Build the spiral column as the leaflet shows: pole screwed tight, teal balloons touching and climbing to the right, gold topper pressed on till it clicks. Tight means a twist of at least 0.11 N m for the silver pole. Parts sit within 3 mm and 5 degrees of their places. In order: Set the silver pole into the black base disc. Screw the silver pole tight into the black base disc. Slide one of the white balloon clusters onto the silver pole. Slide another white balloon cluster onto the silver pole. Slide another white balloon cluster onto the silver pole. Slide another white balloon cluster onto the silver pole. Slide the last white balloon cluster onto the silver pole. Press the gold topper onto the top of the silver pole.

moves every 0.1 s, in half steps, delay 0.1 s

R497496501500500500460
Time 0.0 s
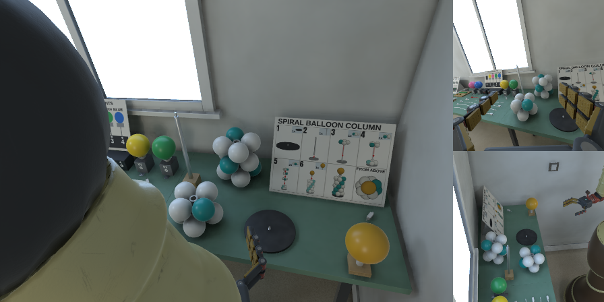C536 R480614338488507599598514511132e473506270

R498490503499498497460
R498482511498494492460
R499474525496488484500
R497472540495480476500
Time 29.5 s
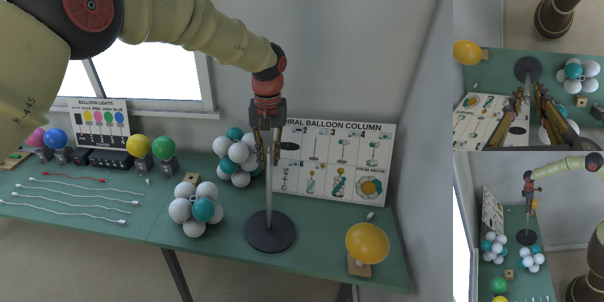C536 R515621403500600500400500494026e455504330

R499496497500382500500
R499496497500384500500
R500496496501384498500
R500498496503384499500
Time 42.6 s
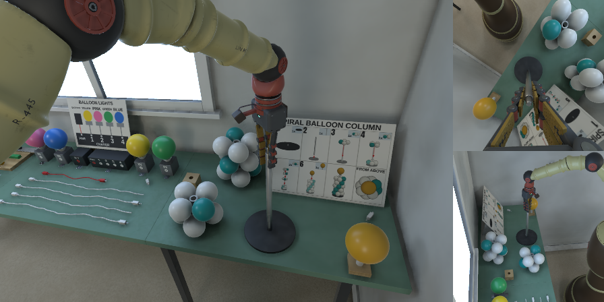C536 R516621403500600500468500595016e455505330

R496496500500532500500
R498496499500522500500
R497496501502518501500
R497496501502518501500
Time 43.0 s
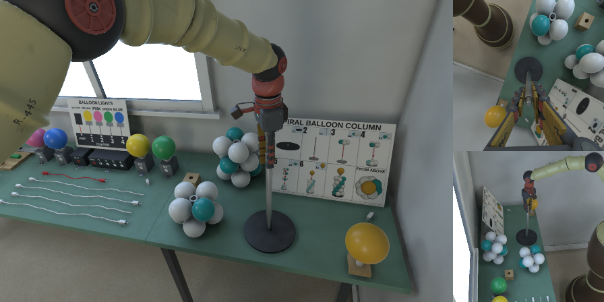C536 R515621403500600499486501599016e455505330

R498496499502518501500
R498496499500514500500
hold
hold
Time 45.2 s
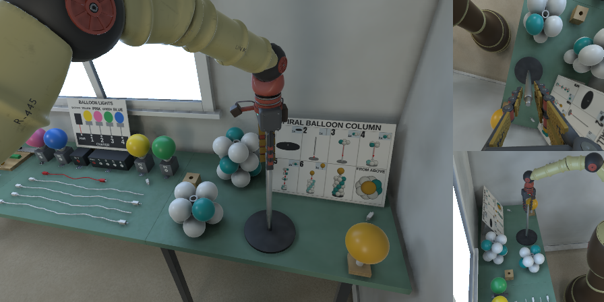C536 R515621403500600499495501600028e455505330

R494454499503498499540
R480436498503490495540
R461440495502478492540
R446466493503470490540
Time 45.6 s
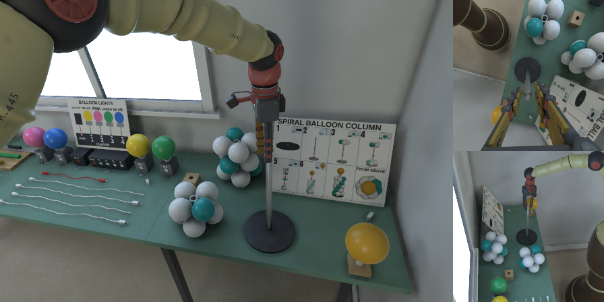C536 R512611403503600501488499599039e450499325

R440498495504464489540
R440528495504462489540
R441538497504462489533
R443544498504462489500
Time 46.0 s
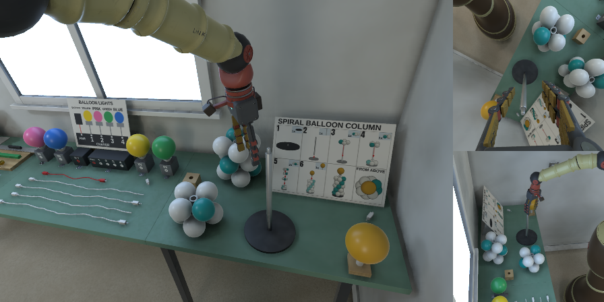C536 R500615403510599506463498593074e441495321

R441542502504462489500
R442538507503462488500
R444534516503464488500
R446530524501464487500
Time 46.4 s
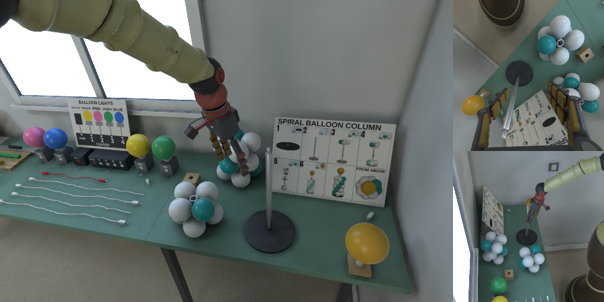C536 R488623405516598512440501580089e435494321

R448524532499464486500
R452516541499464486500
R456508551498464485500
R459502561497464482500
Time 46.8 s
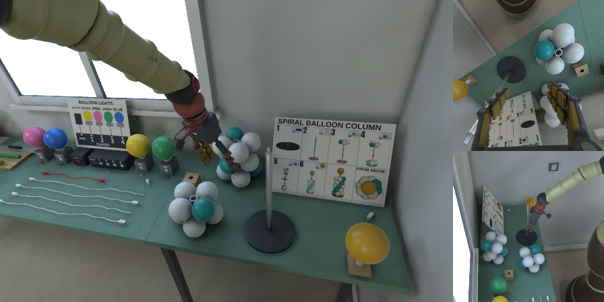C536 R478628413523596515422509562089e431496325

R461496570495464481500
R466492577495466481500
R469490579494466483500
R472492579495466481500
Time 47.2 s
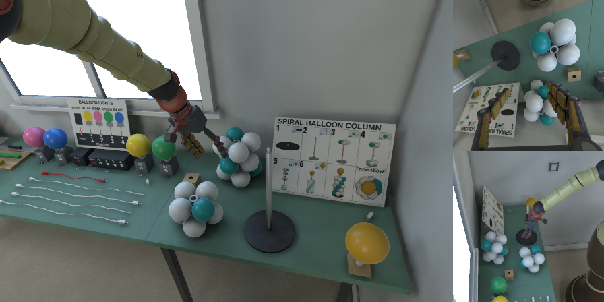C536 R471628429532593518411522541089e426501334

R473494577493466480500
R473500572492468479500
R476504572492468479500
R481510568492468479500
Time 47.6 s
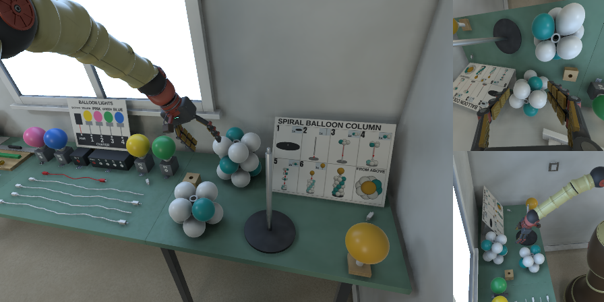C536 R465628445540589520409537518089e422507344

R483512567491466480500
R486516562491468480500
R487518560492468479500
R491522558490468478500
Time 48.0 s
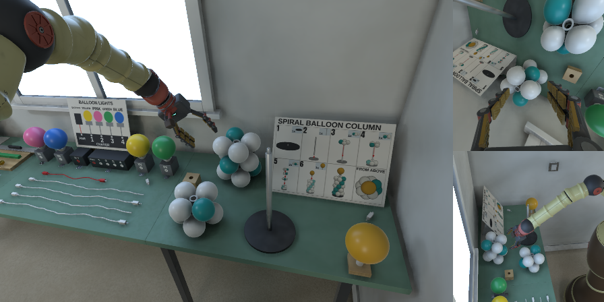C536 R462632459548585524414550494089e419515353

R495524555490468478500
R505528547489470479500
R510530538490474482500
R513526524490480485500
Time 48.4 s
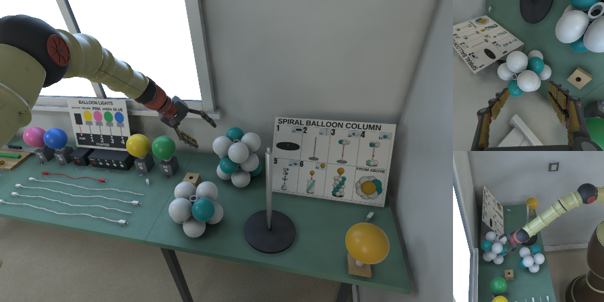C536 R462638469554580527425560472089e417525362

R513520513494486490500
R508508502499492495500
hold
hold
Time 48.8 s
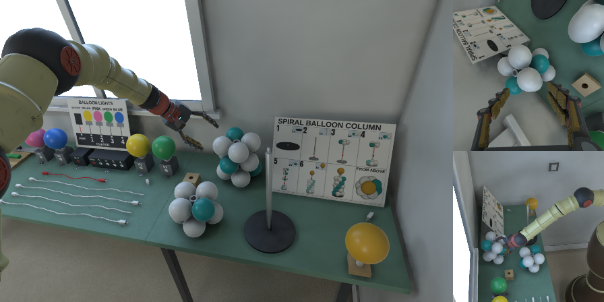C536 R464641471556578528430563466089e417528364

R500496496
hold
hold
hold
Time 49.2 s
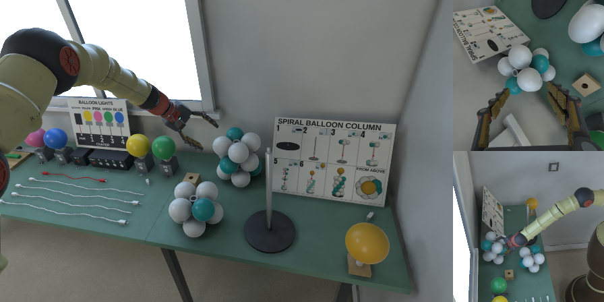C536 R464641471556578528430563466089e417528364

R508508498
R519522500
R530538504
R534542509501500498500
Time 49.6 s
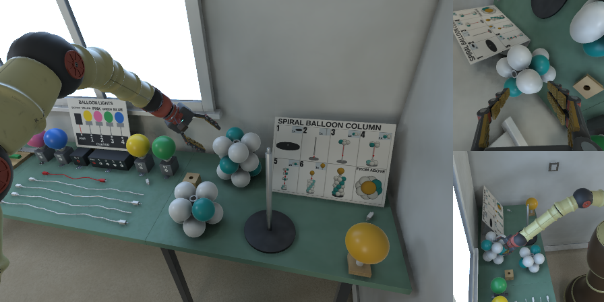C536 R467646472556578528430563466089e419532366

R533544511
R531538511
R525528508
R519520504
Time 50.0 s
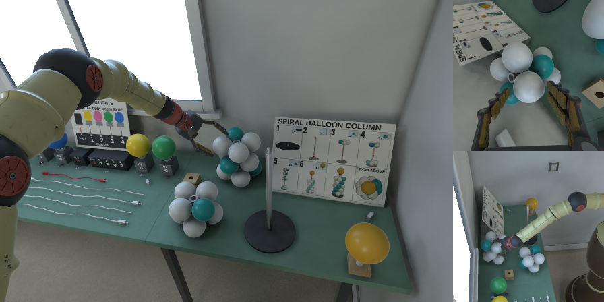C536 R473655475557578528430563466089e422539369

R515516502
R512514503
R509506501
hold
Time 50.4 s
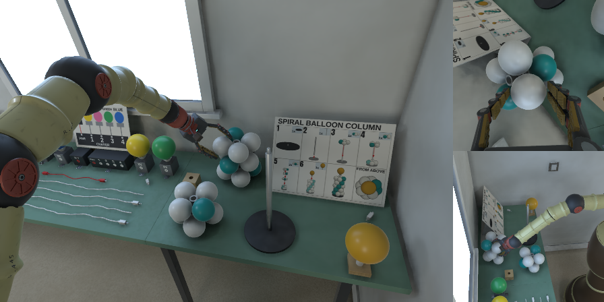C536 R476658476557578528430563466089e424543371

hold
hold
hold
hold
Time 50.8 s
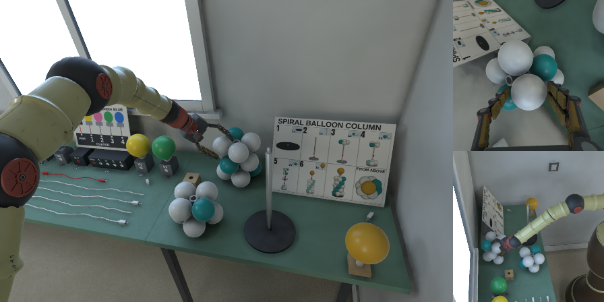C536 R476658476557577528430563466089e424543371

R501496498500500500483
hold
R500496496
hold
hold
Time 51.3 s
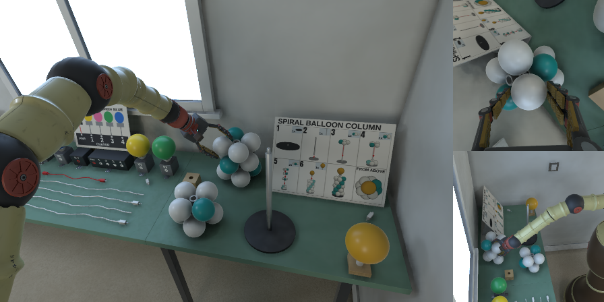C536 R476658476557578528430563466079e424543371

hold
hold
R499496497500500500492
R500486496
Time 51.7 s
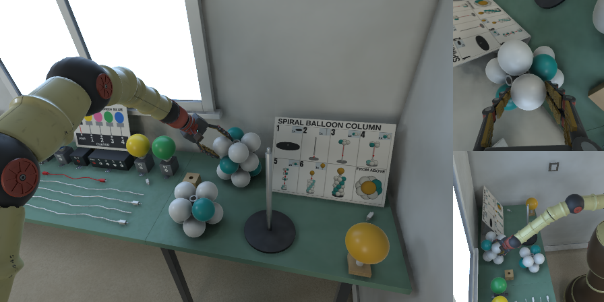C536 R476658476557578528430563466078e424543371

R500466493500498500500
R500440481500492500500
R498420461500484500500
R496416440500474500500
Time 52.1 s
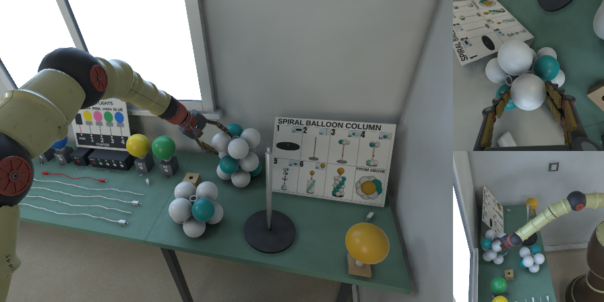C536 R476649473555577531433563462078e424533365

R495426422499466502500
R496442416497462501500
R496456416497462501500
R495464418497462501500
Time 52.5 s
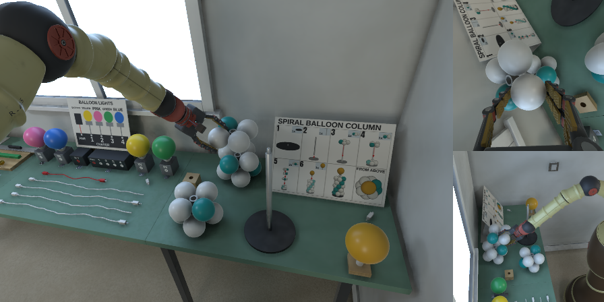C536 R474636458545577544444563446078e426514348

R495468418499462502500
R498466417500460500500
R498466417500460500500
R504464419499460502500
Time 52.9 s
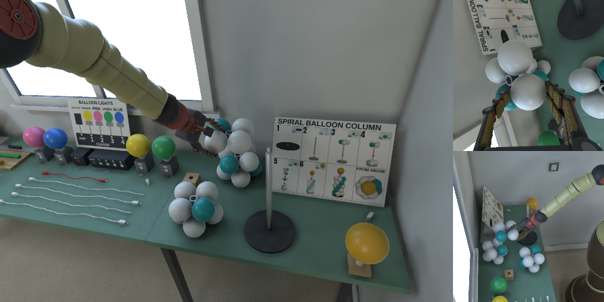C536 R474630442532577555461563433078e428504331

R509462422499462502500
R516460426500460500500
R520458428500460500500
R528454430500460500500
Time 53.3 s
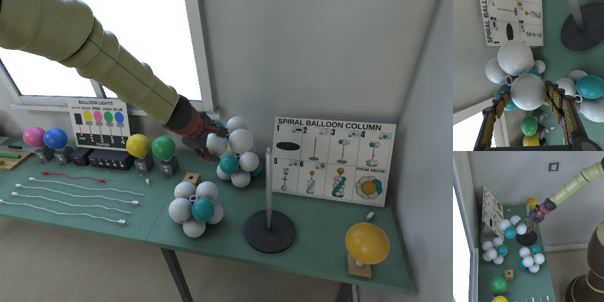C536 R476622427515577562481564425078e432493319

R536450433500460500500
R544446438500460500500
R554442441500460500500
R561440445500460500500
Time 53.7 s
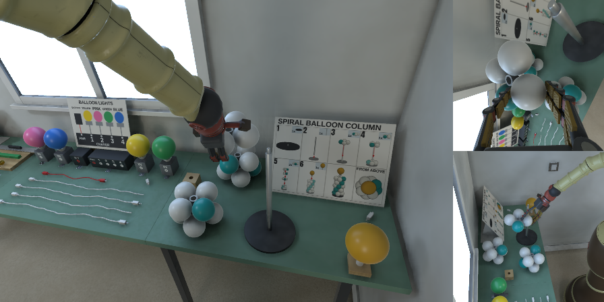C536 R484611415498577564502564423078e438486310

R565442446500460500500
R567442447500460500500
R568444445500460500500
R568448445500462500500
